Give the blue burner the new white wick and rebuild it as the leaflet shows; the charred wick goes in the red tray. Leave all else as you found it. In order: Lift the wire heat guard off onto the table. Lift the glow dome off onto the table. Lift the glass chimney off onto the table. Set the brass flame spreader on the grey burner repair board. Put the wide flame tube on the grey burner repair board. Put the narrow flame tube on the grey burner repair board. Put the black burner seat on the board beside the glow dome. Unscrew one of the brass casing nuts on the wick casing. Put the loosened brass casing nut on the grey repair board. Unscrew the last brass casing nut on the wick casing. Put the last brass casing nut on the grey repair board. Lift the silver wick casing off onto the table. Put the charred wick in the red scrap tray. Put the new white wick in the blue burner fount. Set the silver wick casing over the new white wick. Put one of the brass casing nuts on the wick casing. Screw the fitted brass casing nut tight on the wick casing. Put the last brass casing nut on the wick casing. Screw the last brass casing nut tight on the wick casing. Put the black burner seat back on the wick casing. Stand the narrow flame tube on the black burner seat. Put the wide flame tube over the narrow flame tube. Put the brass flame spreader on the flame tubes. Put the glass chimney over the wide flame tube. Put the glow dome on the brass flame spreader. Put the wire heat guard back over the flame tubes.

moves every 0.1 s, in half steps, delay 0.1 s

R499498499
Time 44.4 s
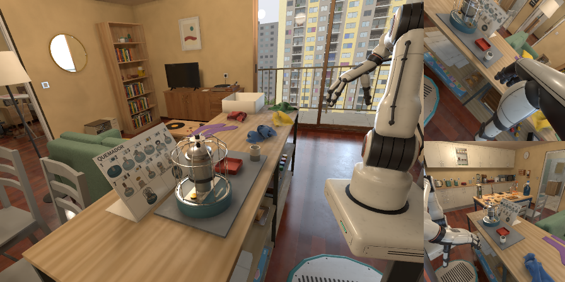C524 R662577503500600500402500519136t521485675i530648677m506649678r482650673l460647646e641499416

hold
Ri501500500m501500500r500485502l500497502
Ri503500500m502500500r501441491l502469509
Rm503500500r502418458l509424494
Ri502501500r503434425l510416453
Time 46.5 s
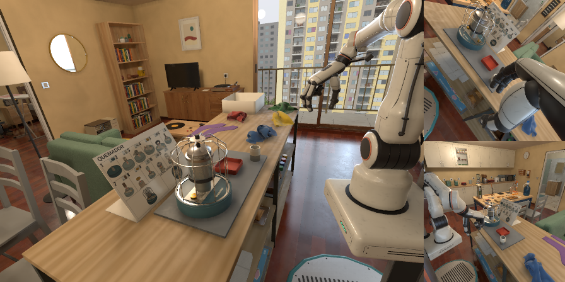C524 R613573485501600501400501507064t522521677i534608678m509606678r486557594l470555585e625495388

R398490461499492504500t500510500i500487500m500489500
R396490460500492503500t500510500i500494500m500495500
R399490460500492503500t500510500i500495500m500497500
R399492460500494503500t500506499i499495499m500495499r500500499l500500499
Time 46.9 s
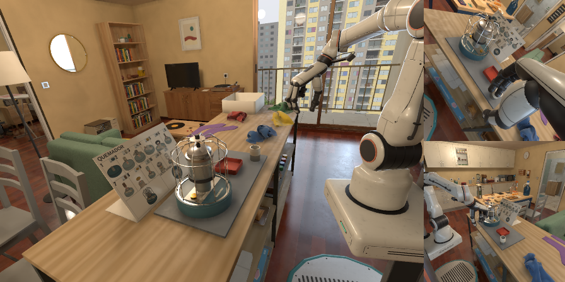C524 R591571476502600500400502501041t522534677i534597678m509596678r486557594l470555585e626495379

R398490461502494504500t500501500i500498500m500499500r500501500l500501500
R399490460500492506500t500504499i500498499m500499499r500501500l501500500
R399490460500492506500t500501500i500501500m500502500r500500501l500500501
R398490461500492503500
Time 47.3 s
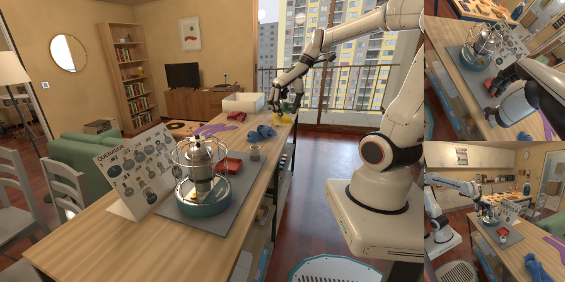C524 R569570468502600500400502495034t522538676i533593677m509594677r486557594l470556585e631496377

R396490460499492504500
R398492461500494506500
R399490463500494506500r500500499
R399490463502492504500
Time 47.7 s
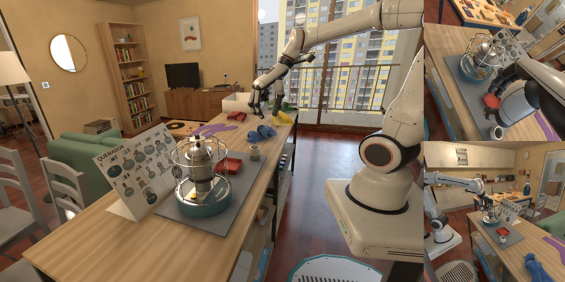C524 R547568460502600500401502490036t522538676i533594678m509595677r486557594l469556585e633495382

R398490461502492504500
R398492461500492506500
R398490461500494506500
R398490461499494504500
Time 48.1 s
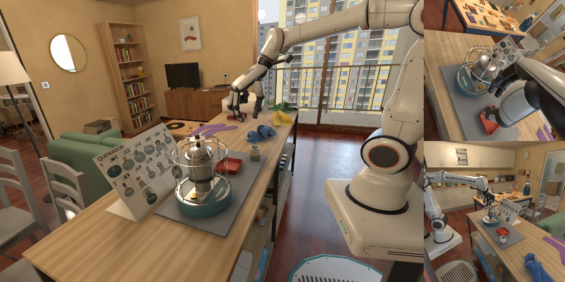C524 R524566451502600500401502484036t522538676i533594678m509595677r486557594l469556585e629495390

R399490460499492504500
R398492461500492506500
R399492463500492506500
R399492463499492504500
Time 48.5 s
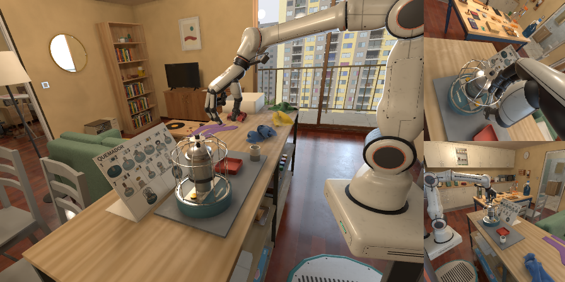C524 R505565444502600501402502479036t522538676i533594678m509595677r486557594l469556585e621495396

R402492462499494504500
R406492464500494503500
R422492470502494504500
R445494480500496506500
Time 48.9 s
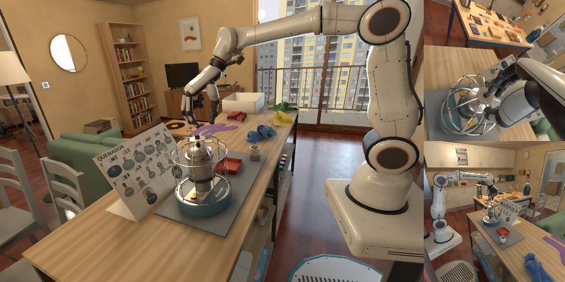C524 R483563435502600501404502473036t522538676i533595678m509595677r486557594l469556585e605498403

R471496490
hold
hold
hold
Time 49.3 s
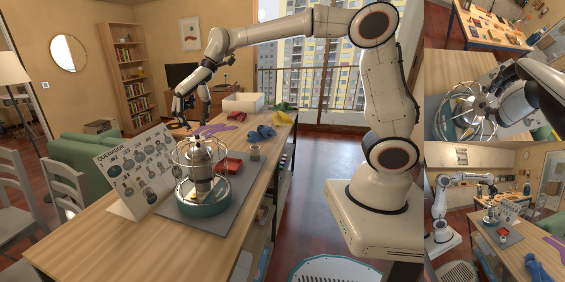C524 R479563434500600501404500473036t522538676i533595678m509595677r486557594l469556585e602498404

hold
hold
R503496500
hold
hold
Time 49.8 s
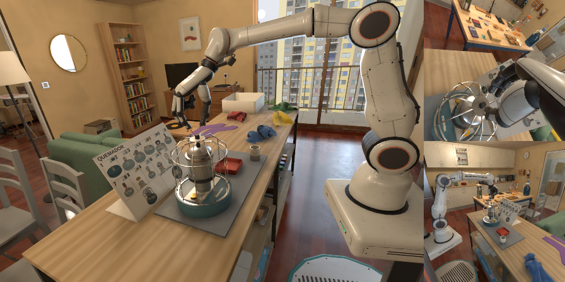C524 R479563434500600500404500473036t522538676i533595678m509595677r486557594l469556585e603498404

R503498500
hold
R503502500t500503500i500498500m500498500
R504514498t500504500i500496500m500496500
R503528497t500504500m500496500
R503542497t500504500i500496500m500496500
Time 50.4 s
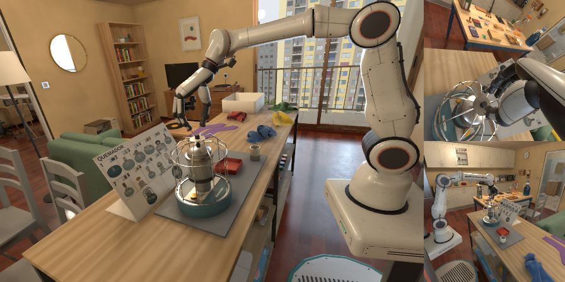C524 R479566434500600500404500473029t522541676i533591678m509591678r486557594l469556585e603498403

R504546498i500496500m500496500
R503540500t499503500i500496500m500496500
R503528500500500500500t499503500i500496500m500496500
R503514500t500504500i500496500m500496500
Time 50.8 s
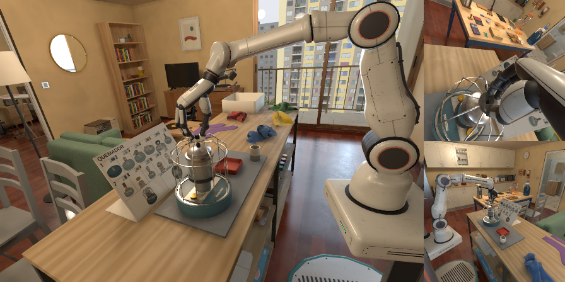C524 R479574434500600500404500473020t521545676i533586678m509586678r486557594l469556585e602498404

Rt500504500i500496500m500496500
Rt500505500i500495500m500496500
Rt500505500i500495500m500496500
Rt500506500i500495500m500496500
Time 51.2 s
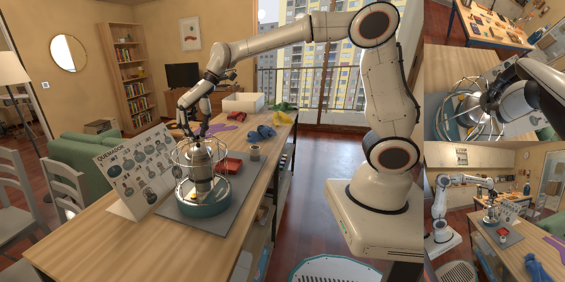C524 R479574434501600500404501473012t521547677i533581678m509581678r486557594l469556585e602499404

Rt500507499i500495500m500496500
Rt500508499i500500499m500501500
Rt500505499i500498500m500499500
Rt501511497i499495499m500496498r500500498l501500498
Rt501517494i498491497m500492496r500500496l501501496
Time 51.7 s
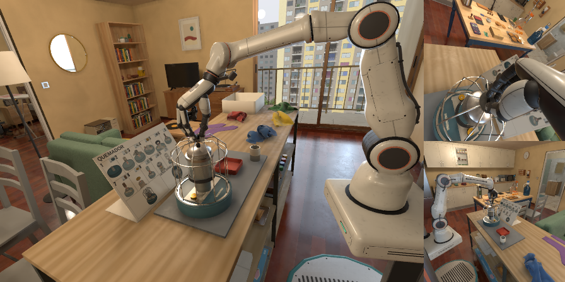C524 R479574434501600500404501473009t521549678i534579678m509580678r486557594l469556585e602499404

Rt502522493i498490496m500491496r500500496
Rr500500496l501501496
Rr500500496l501501497
R500502500m499491496r500501496l501501497e499494501
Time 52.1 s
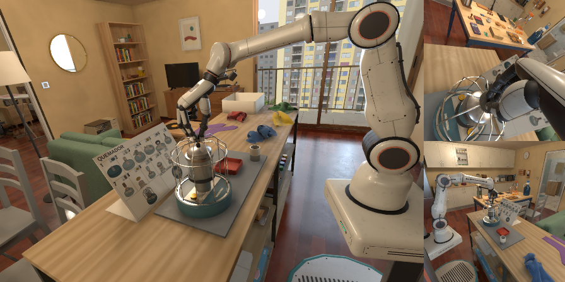C524 R479574434501600500404501473006t521550677i534577678m509579678r486557588l470557580e602499404

R500494500r500501496l500501497e499486501
R500490500e500484500
R501490499r499501496l500501497
hold
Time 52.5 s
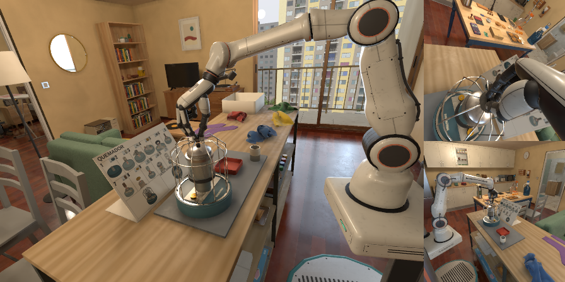C524 R479573434501600500404501473006t521551677i534577678m509579678r486558584l470558576e602496404

Rr500501497l500501497
hold
Rr500502498
R503490500
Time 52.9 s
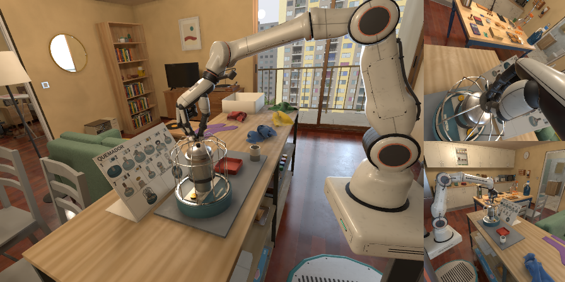C524 R479573434500600500404500473005t521551677i534577678m509579678r486559580l469559573e602496404

R503474500
R503448500
R501418501
R501398501
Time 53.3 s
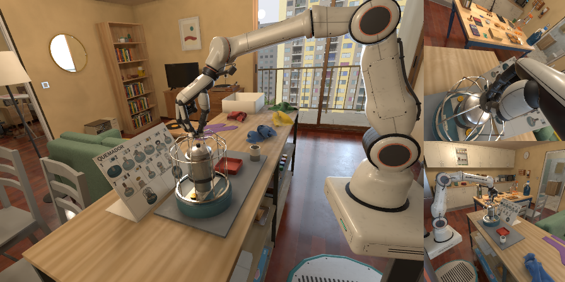C524 R479566434500600500404500473005t521551677i534577678m509579678r486560580l469560573e603496403

R503388500
R503386500
R501384499
R497384494
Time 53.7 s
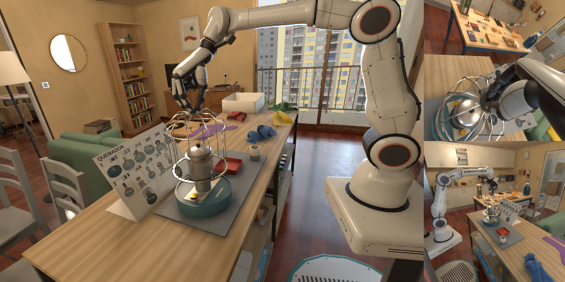C524 R479542434500600500404500473005t521551677i534577678m509579678r486560580l469560573e601497404

R489388482499504499500
R480402463499508499500
R466428437500512500500
R453456417500514500500
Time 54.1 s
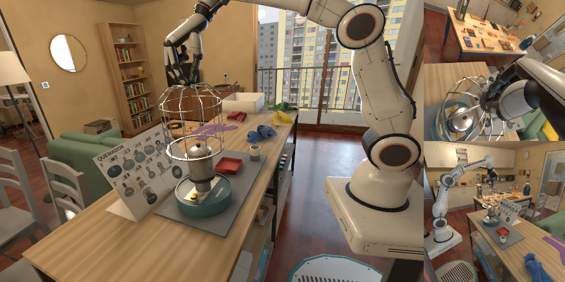C524 R477522430500600500403500476005t521551677i534577678m509579678r486560580l469560573e594499406

R447482406500518500500
R446500402501518501500
R447514404500518503500
R449528408500518503500
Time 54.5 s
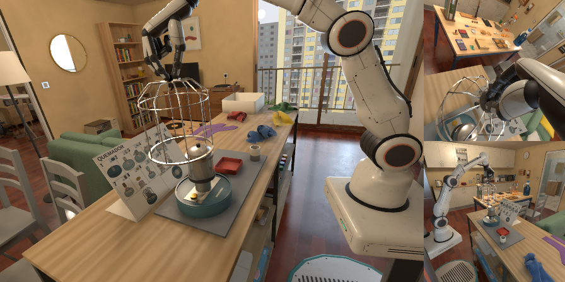C524 R464517408501600500401501490005t521551677i534577678m509579678r486560580l469560573e584503399

R455548419500516503500
R458568427499514501500
R464580435499512501500
R466588439500510503500
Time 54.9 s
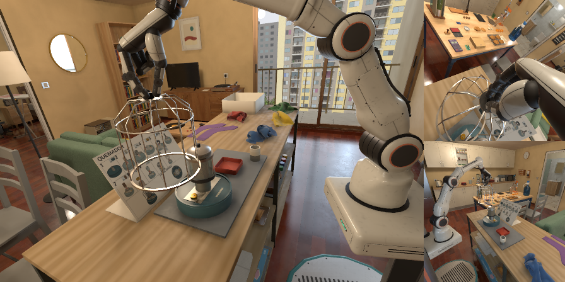C524 R453529391501600500400501502005t521551677i534577678m509579678r486560580l469560573e581504393

R470590443500510503500
R470590446500510503500
R469590445500512503500
R470592443500512503500
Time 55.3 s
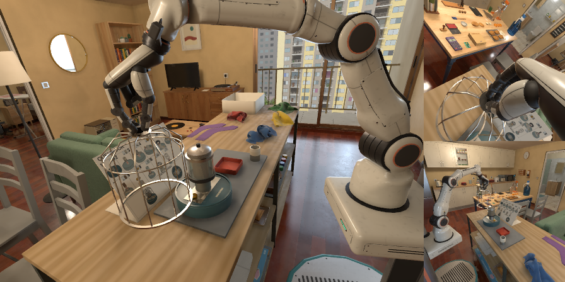C524 R446549378501600500400501510005t521551677i534577678m509579678r486560580l469560573e579506388

R470590443500510503500
R469592445499510501500
R469594448499510501500
R474592452501510501500
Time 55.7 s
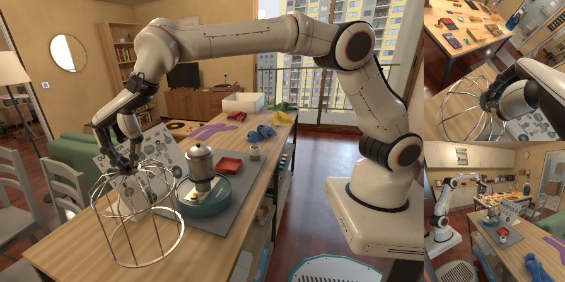C524 R438569365501600500402501518005t521551677i534577678m509579678r486560580l469560573e572511382

R478588459501508501500
R484578470499506501500t503519493i497490496r499501500
R494558486
R501536501
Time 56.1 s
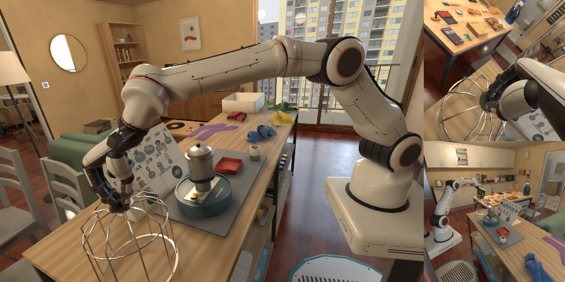C524 R433588357501600500403501524005t522551677i534577678m509579678r486560580l469560573e566517378

R503514506
hold
R503500503
hold
Rt501513496i498493497m500494497
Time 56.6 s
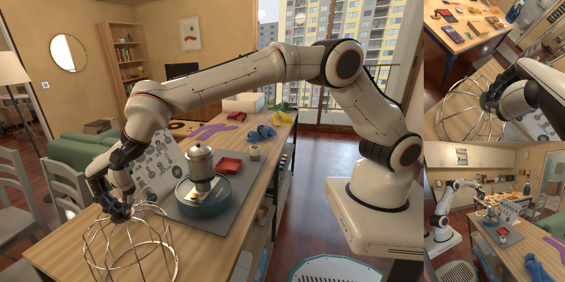C524 R433591357500600500403500524006t522551677i534577678m509578678r485561580l469560573e567516378

R504498498t500503499i500498499m500499499
R506496497t500499500i500501500m500501500
Rt500498500i500501500m500501500
Rt500498500i499502500m500502500
R501496501t500498500i500502500m500502500
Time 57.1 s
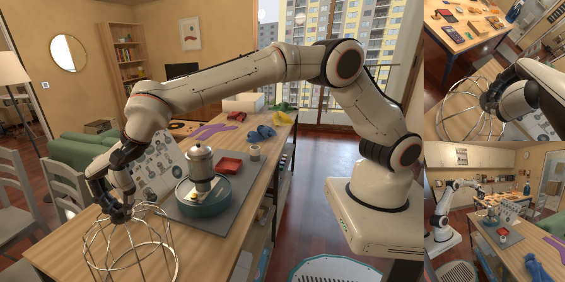C524 R433591356500600500403501524010t522549677i534579678m509580678r485561580l469560573e567516378

R501490501t500494500i500509500m500508500r500499502l500499502
R503472503t500490500i500515500m500513500r500498506l500500504
R506454505t500486500i500517500m500516500r500499505l500498505
R509444514501498501500t500484500i500516500m500516500r500498509l501497508
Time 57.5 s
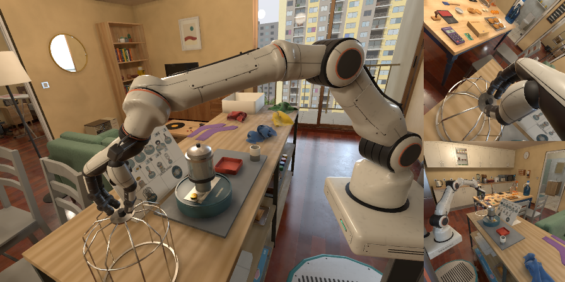C524 R433586356500600500403500524036t521538677i534595678m509595678r486559585l468558577e567516378

R516442528500496500500t500483500i500515500m500516500
R531438552500490500500t500483500i500516500m500516500r500499506l501498504
R545440576500486500500t500483500i500516500m500516500r500500503l501500502
R549444582499484499500t500483500i500517500m500516500l501500502
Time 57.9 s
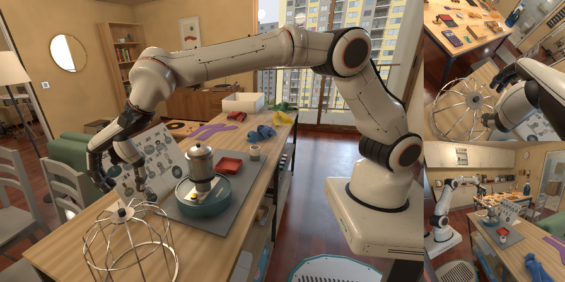C524 R439573366500600501402500517079t521516677i534616678m509616678r486557593l469555583e575509384

R549452580499484499500t500483500i500516500m500517500r500500501
R546458574499486499500t500485500i500515500m500516500
R545458573501488499500t500491500
R543458574500488497500m500504500
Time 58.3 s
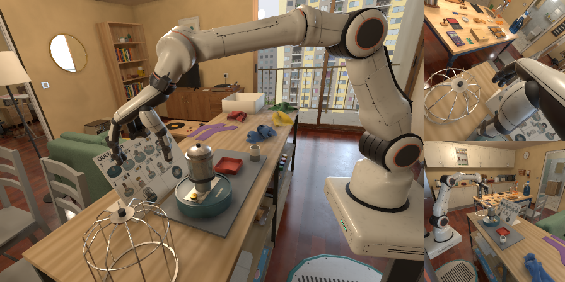C524 R448565381499600500400499507117t521497677i534635678m509635678r486557594l470555585e584503389

R543460574500486497500
R543458574499486499500
R545458573499486499500
R545458573501488499500
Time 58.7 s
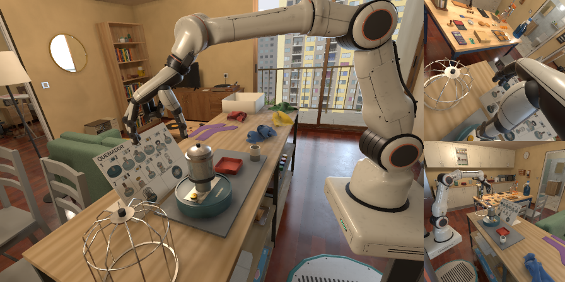C524 R457556396499600500400499497120t521495677i534637678m509637678r486557594l470555585e592499394

R543460574501488499500
R543460574500486497500
R543460574500486497500
R543458571500488497500
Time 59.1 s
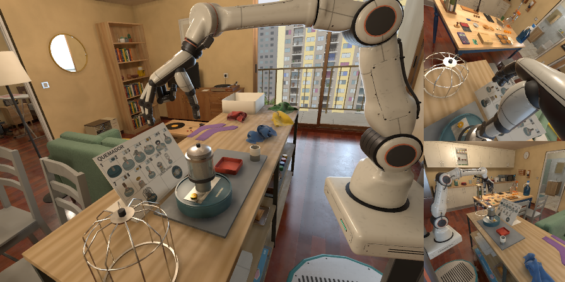C524 R466548412500600500401500486120t521495677i534637678m509637678r486557594l470555585e598497398

R543460571500488497500
R545460573500486497500
R542464567500488497500
R532470554499492499500
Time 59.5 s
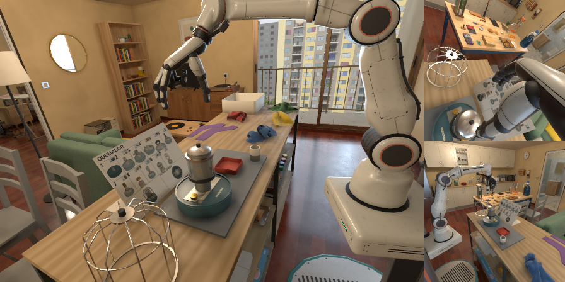C524 R477538429499600500403499475120t521495677i534637678m509637678r486557594l470555585e601496403

R521482533500494497500
R511492515
hold
hold
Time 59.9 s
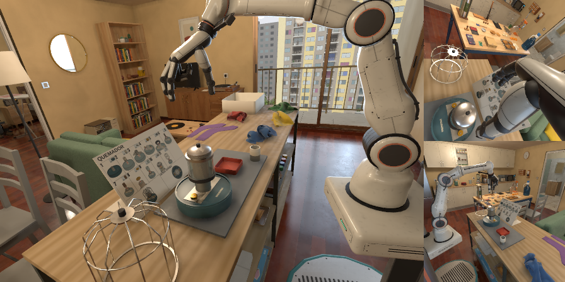C524 R479536434500600500404500472120t521495677i534637678m509637678r486557594l470555585e600497405

R503498500500500500500
R503498500
R503500500
R503508500e500508500
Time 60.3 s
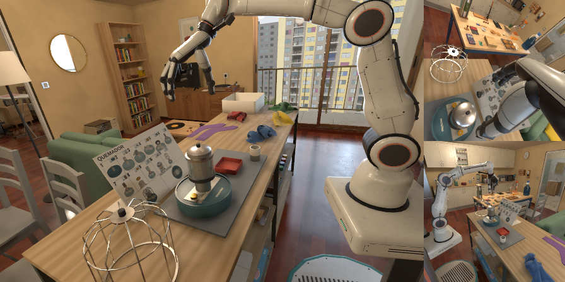C524 R479536434500600500404500472120t521495677i534637678m509637678r486557594l470555585e600497405

R503518500e500520500
R503530500e500534500
R503542500e500540500
R503552500e501542499
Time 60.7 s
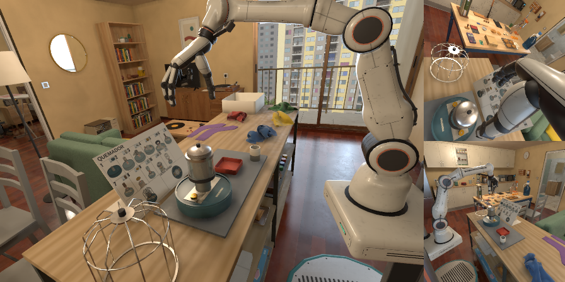C524 R479543434500600500404500472120t521495677i534637678m509637678r486557594l470555585e600503405

R503550500e501542499
R503540500e500542500
R503540500e500542500
R503542500e500542500
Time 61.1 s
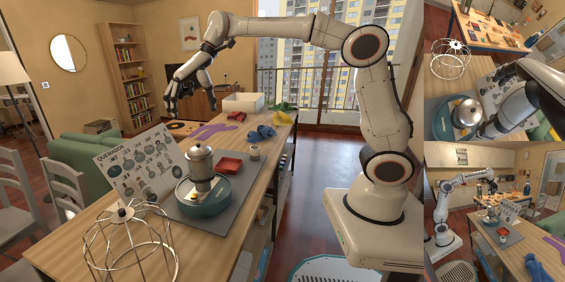C524 R479553434500600500404500472120t521495677i534637678m509637678r486557594l470555585e600512405

R503542500e500542500
R503538500e500542500
R503538500e500542500
R503540500e500542500
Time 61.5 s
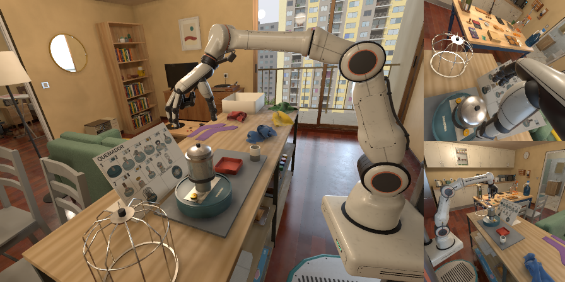C524 R479563434500600500404500472120t521495677i534637678m509637678r486557594l470555585e600522405

R501540499e500542500
R501538499e499542501
R503536500e499542501
R503536500e499542501
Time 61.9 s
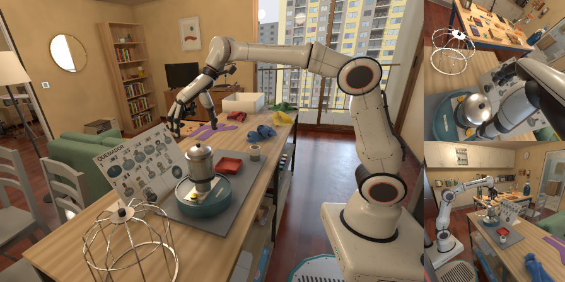C524 R479571434500600500404500472120t521495677i534637678m509637678r486557594l470555585e600531405

R501528501e496542502
R501516501e496530502
hold
hold
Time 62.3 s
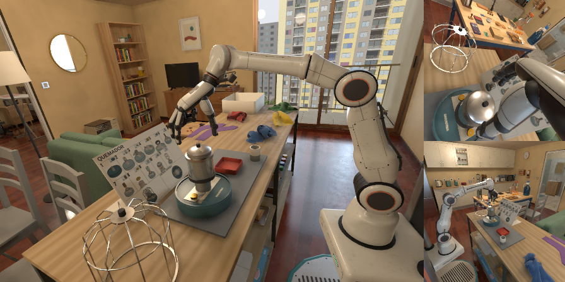C524 R479576434500600500404500472120t521495677i534637678m509637678r486557594l470555585e600537405

hold
hold
hold
R504516498t500503500i500497500m500496500
R504536498i500496500m500495500
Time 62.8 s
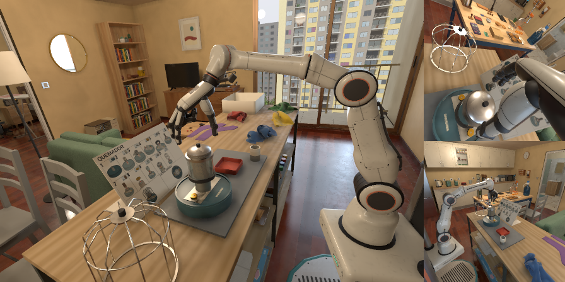C524 R479576434500600500404500472120t521495677i534637678m509637678r486557594l470555585e600537405

R503548500t500503500i500496500m500495500
R501550499t500503500i500496500m500495500
R503546500i500496500m500495500
R503536500t500503500i500496500m500495500
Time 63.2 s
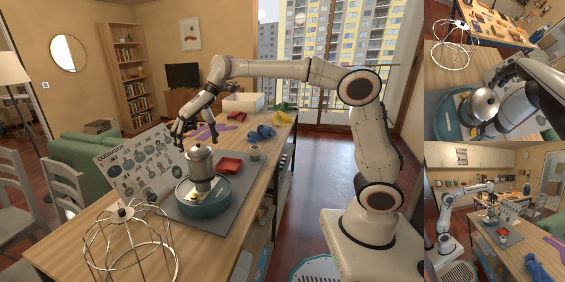C524 R479586434500600500404500472109t522500677i534631678m509630678r486557594l470555585e602536404

R503518500i500496500m500495500
Rt500503500i500496500m500495500
Ri500496500m500495500
Rt500502500i500496500m500495500
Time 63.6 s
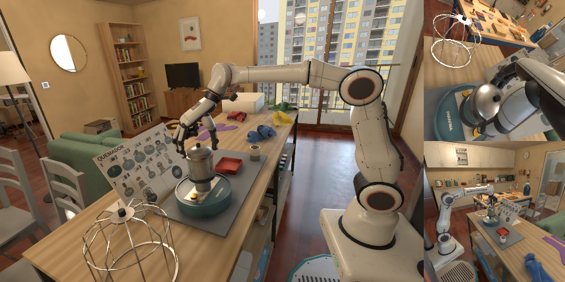C524 R479590434500600500404500472099t522504677i534625678m509623678r486557594l470555585e602536404

Rt500502500i500496500m500495500
Ri500496500m501500500
Rt500502500i500496500
Rt500502500i500496500
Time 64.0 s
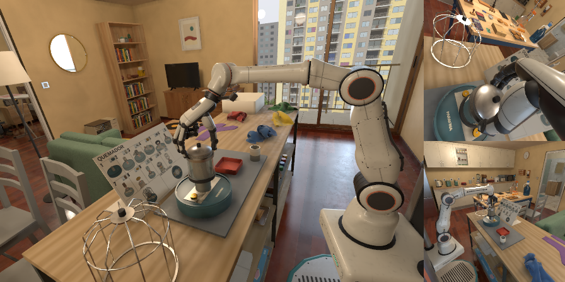C524 R479590434500600500404500472093t522506677i534619678m509621678r486557594l470555585e602536404

Rt500502500i500496500m500501500
Rt500501500i500499500m499498500
Rt500507500i499497500m499495500r500500497l500500497
Rt500513500i499494500m500493499r500500496l501500496
R503496500t500514500m500493499r500500496l501501496
R503482500t501515500i500492500m500491499r500500496l501501496
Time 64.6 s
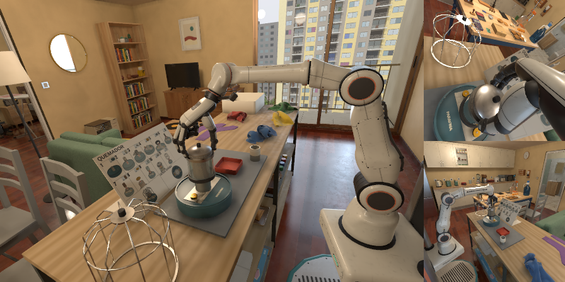C524 R479590434500600500404500472090t521508677i534618678m509620678r486557591l470555582e602536404

R503462503r500500496l501501496
R508450515500504500500i499492499r500501496
R514452535500508500500r500501496l500501497
R523470564500514500500
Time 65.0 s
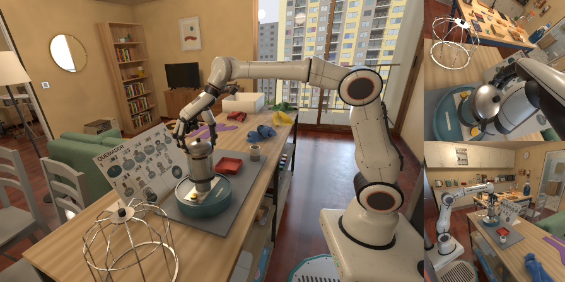C524 R480582436500600500403500474089t521508677i534617678m509620678r486557585l470557577e602536405

R531492588500520500500r500501496l500501497
R535510599500522500500
R536520600500524500500r499501497l500501498
R535530596501524499500
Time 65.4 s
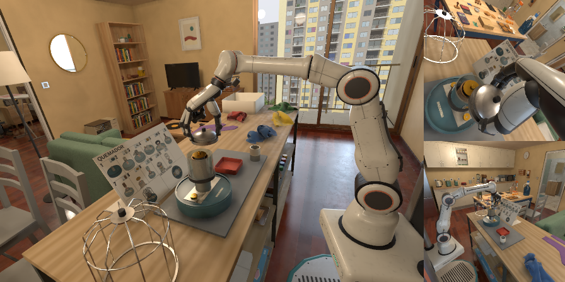C524 R485581452500600500401500486089t522508677i533617678m509619678r486558581l470558574e603536407

R534540593501522499500r499502499l500501499
R533544592503520500500
R533548592503522500500
R531546590503522500500
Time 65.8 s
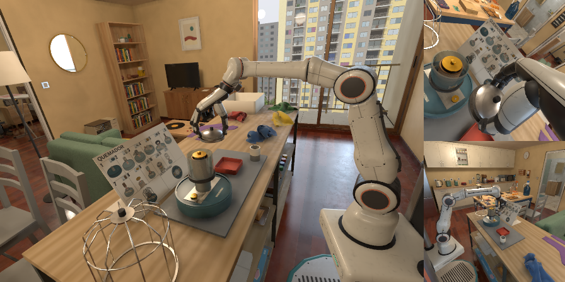C524 R493591475500600499400500505089t521508677i533617678m509619678r485560580l469559572e604537412

R531548590503520500500
R531548590503520500500
R533548589503522500500
R534548590503522500500
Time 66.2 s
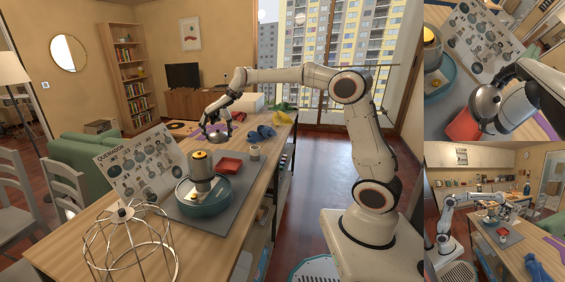C524 R499600493500600499402500519089t521508677i533617678m509619678r485560580l469559572e603538416

R531548590503522500500
R531548590503520500500
R531546588501520501500
R533546589503522500500
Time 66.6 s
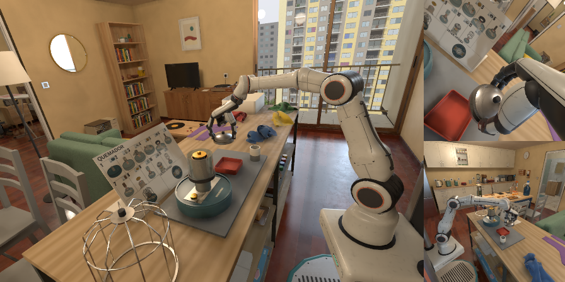C524 R507612515500600499407500536089t521508677i533617678m509619678r485560580l469559572e601543427

R531548590503522500500
R530546589503522500500
R530546589503520500500
R530546589503520500500
